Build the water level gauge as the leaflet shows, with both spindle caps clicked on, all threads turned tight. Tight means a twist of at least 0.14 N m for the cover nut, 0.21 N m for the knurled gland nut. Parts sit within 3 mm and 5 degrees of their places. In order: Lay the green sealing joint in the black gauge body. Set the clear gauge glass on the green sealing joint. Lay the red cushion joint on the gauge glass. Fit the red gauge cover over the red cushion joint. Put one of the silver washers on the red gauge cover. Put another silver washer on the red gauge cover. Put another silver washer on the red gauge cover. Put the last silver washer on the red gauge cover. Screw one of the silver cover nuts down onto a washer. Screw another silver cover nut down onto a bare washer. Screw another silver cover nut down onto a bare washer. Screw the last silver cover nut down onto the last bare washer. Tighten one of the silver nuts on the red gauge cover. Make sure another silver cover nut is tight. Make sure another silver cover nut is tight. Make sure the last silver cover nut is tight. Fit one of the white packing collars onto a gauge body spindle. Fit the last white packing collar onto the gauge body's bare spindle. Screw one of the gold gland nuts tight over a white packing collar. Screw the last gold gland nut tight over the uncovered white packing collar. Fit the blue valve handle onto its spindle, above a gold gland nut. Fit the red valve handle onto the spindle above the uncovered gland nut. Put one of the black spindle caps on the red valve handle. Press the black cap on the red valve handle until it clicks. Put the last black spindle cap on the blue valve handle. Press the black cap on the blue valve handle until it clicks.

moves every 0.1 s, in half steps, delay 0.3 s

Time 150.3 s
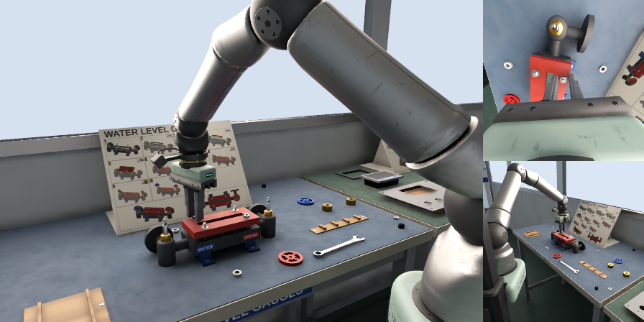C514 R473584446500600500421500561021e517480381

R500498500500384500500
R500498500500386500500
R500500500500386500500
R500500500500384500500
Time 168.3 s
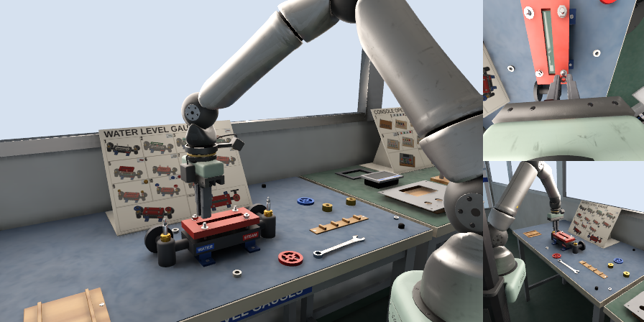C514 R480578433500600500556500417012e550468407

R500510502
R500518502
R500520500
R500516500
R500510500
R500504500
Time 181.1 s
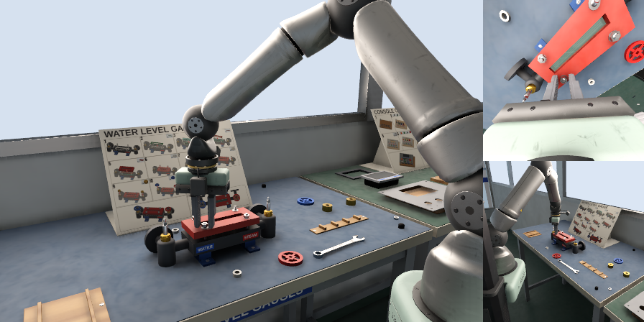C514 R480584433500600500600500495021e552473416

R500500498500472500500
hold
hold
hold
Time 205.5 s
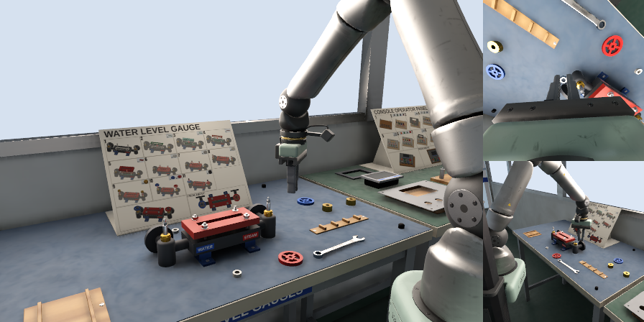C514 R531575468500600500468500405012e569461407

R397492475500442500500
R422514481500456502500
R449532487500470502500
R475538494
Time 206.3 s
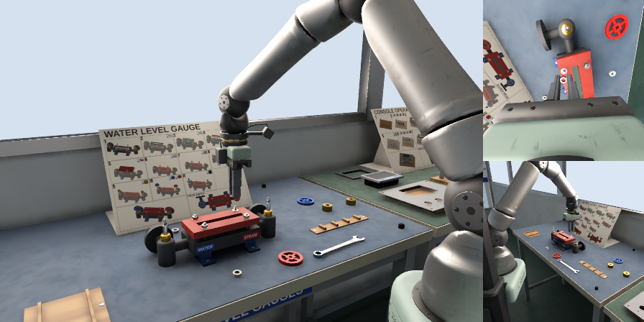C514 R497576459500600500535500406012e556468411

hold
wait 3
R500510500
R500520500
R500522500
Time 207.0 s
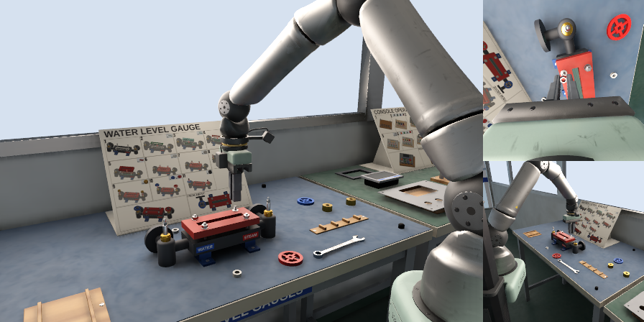C514 R497578459500600500535500406012e555468412

R500516500
R500508502
R500504502
R500502500
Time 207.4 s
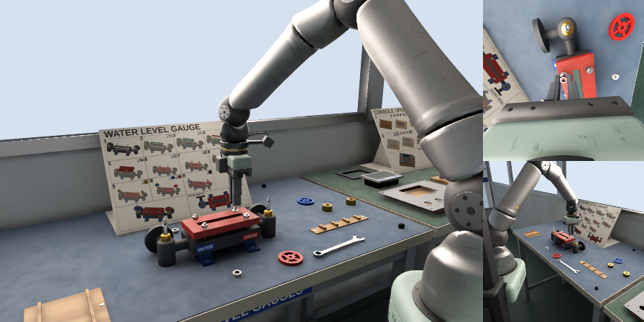C514 R497581459500600500535500406012e554470413

R500502498
R500502498
hold
R502502502
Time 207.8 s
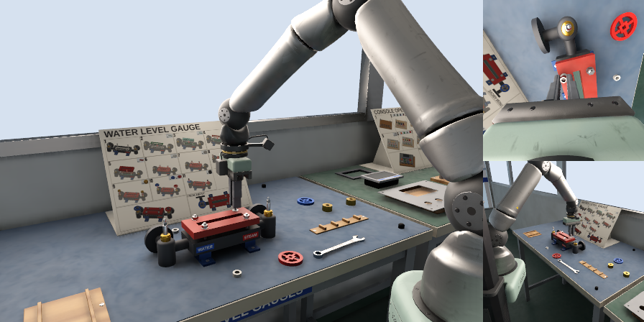C514 R497582460500600500535500406012e554470413

hold
hold
R500500500
hold
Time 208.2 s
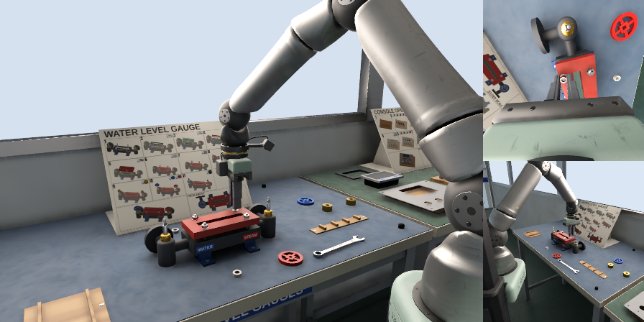C514 R497583459500600500535500406012e554470413

hold
R498504500
R498506500500506500500
R500504500500534500500
R500502500500566500500
R500502500500590500500
R500502500500606500500
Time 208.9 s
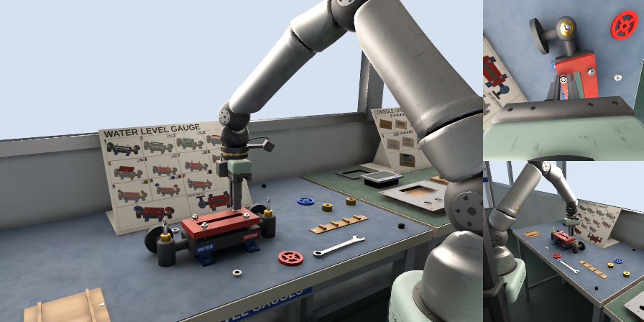C514 R497583459500600500530500405012e553471414

R500502500500612500500e478498482
R500504500500614500500
R500504500500614500500
R500504500500612500500
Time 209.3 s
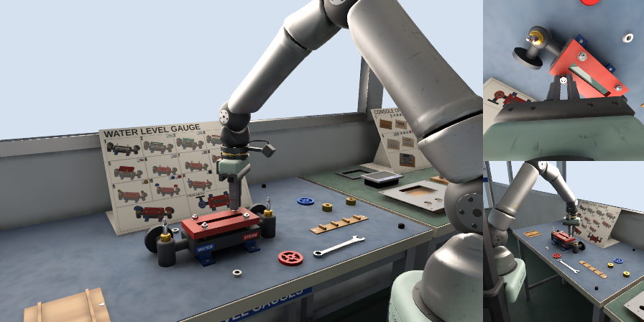C514 R497583459500600500461500408012e549470409

R500504500500614500500
R500504500500614500500
R500504500500614500500
R500504500500614500500
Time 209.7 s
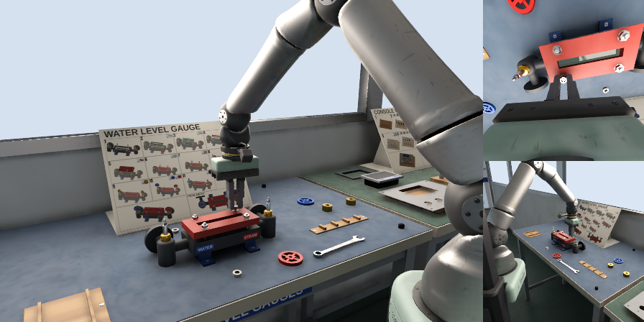C514 R497583459500600500405500470012e544469405

R500504500500612500500
R500502500500614498500
R500502500500614498500e474510482
R500502500500612500500
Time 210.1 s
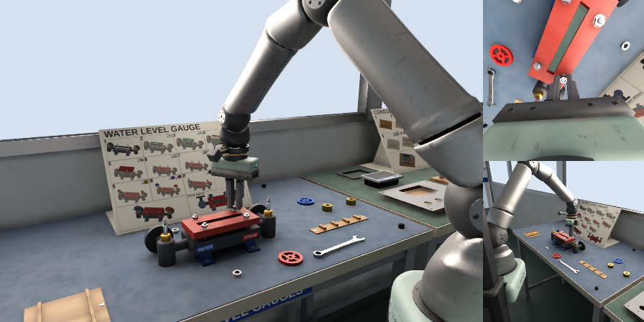C514 R497583459499600500415500553012e538470399

R500502500500602500500
R500502500500586500500
R500502500500568500500
R500502500500550500510
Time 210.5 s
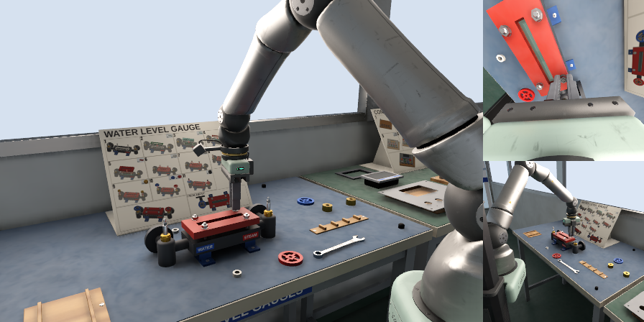C514 R497583459500600500485500599012e532472395

R500502500500526500509
hold
hold
R500500500500494500500
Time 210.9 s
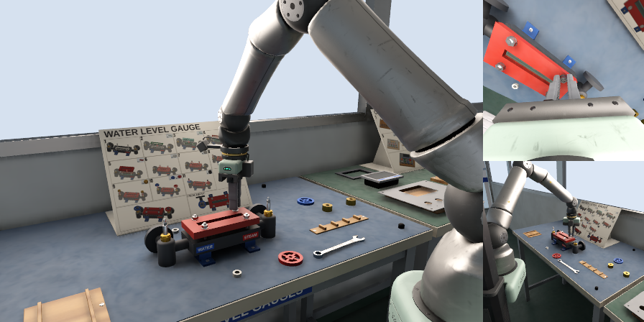C514 R497583459500600500530500595022e528473392

R500500500500466500500
R500500500500432500500
R502500502500406500500
R500500500500392500500
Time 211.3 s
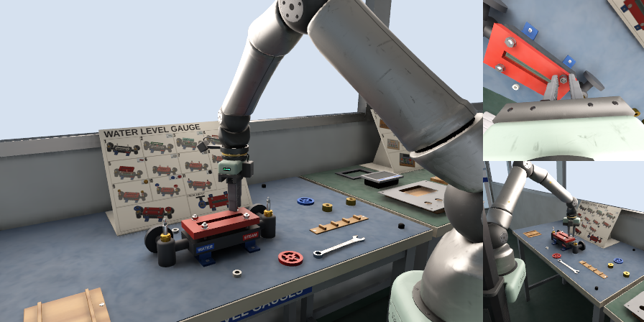C514 R497584459500600500526500596021e528474392

R500500500500388500500
R500500500500386500500
R500500500500384500500
R500500500500386500500
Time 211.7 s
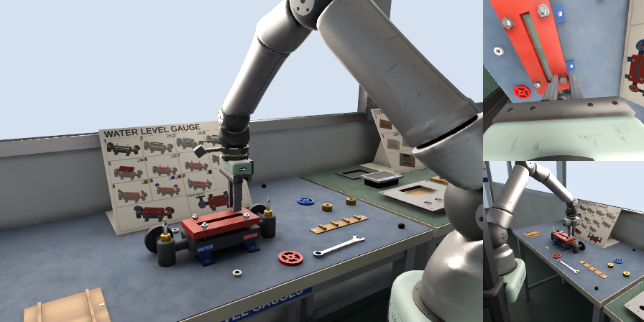C514 R497584459500600500455500589021e533472395

R500502500500386500500
R500502500500386500500
R500500500498384500500
R500500500498384500500e533498529
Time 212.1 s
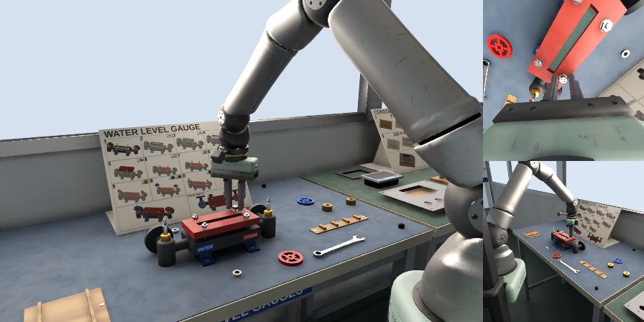C514 R497584459500600500402500522021e539470400

R500500500500386500500
R502500500500386500500
R500500500500384500500
R500502500500386500500
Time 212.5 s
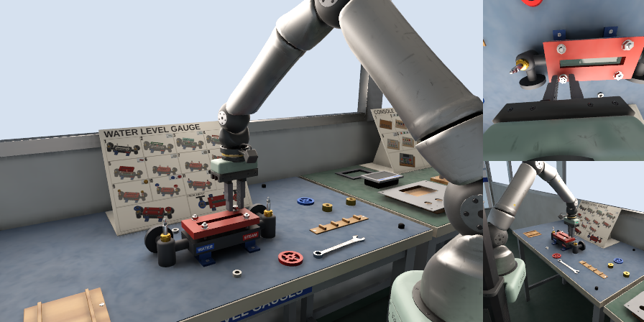C514 R497584459500600500421500438021e545470406

R500500500500386500500
R500500500500386500500
R500502500500386500500
R500502500500386500500
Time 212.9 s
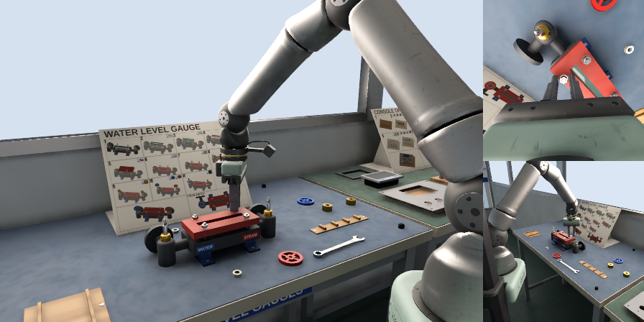C514 R497584459500600500498500400021e550470411

R500500500500386500500
R500500500500386500500e533512531
R500500500500398500500
R500500500500412500500
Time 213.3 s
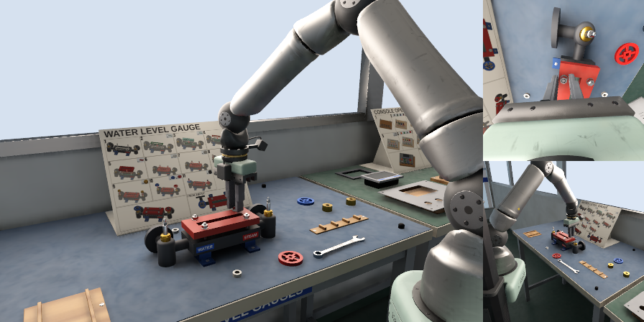C514 R497584459500600500576500435021e556472416

R500500498500430500500
R500502500498450500479
R500500502500474500500
R500500500500492500500
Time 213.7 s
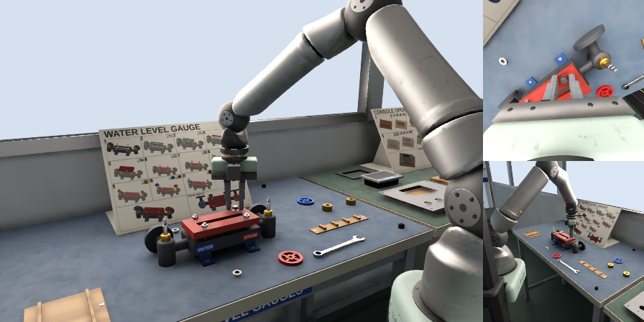C514 R497584459500600500600500503021e562474422

R500500500
hold
hold
R500500500500534500500
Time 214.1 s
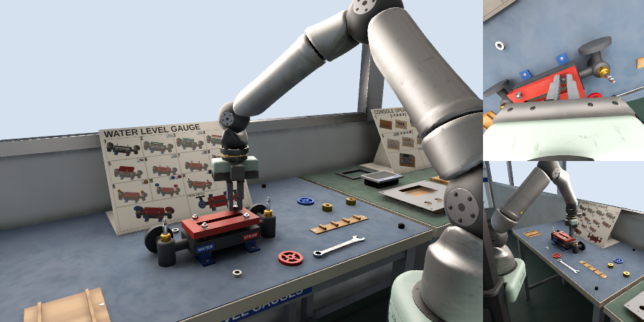C514 R497584459500600500598500521012e563475424

R500500500500572500500
R500500500500596500500
R500500500500608500500
R500500500500614500500
R500500500500614500500
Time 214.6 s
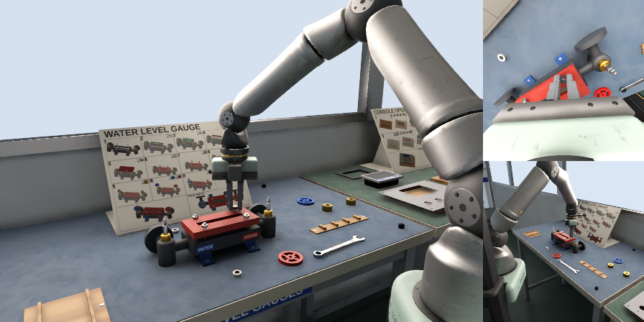C514 R497584459500600500600500494012e562474422

R500500500500614500500
R500500500500614498500
R500500500500614498500
R500500500500614500500
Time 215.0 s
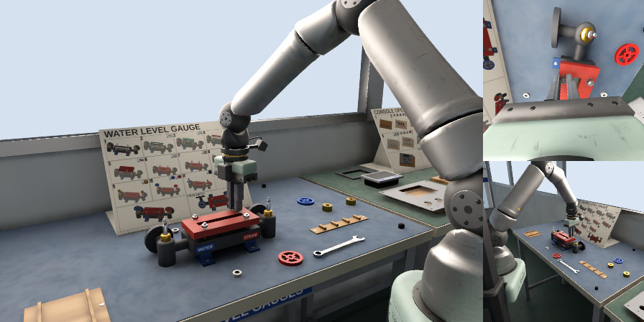C514 R497584459500600500561500420012e556471416

R500500500500616500500
R500500500500614500500e478498480
R500500500500614500500
R500500500500616500500
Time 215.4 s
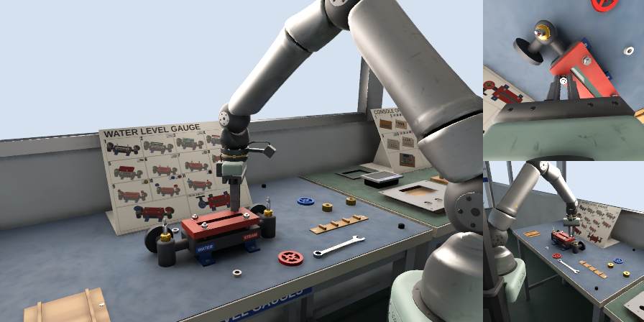C514 R497584459500600500477500403012e549470410

R500500500500614500500
R500500500500614500500
R500500500500614500500
R500500500500614500500
